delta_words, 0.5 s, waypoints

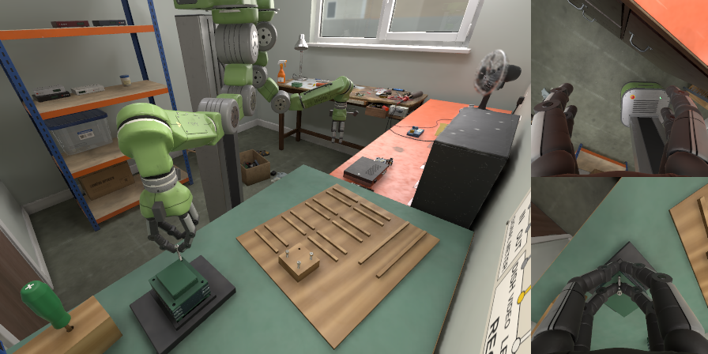R -201 402 384, 0 100 1, 100 0 7, 0, tips 19 -6 146, 18 7 146, -18 7 147, -18 -9 147. L 364 533 1239, 0 100 0, -21 0 -98, 126, tips 18 74 147, 18 -74 147, -18 -74 147, -18 74 147. Base. Camera 1378, -2 54 84, 100 3 0

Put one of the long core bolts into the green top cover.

R left 1 down 6t500503499i500496498m500494498r500506498 L right 0 B500500500
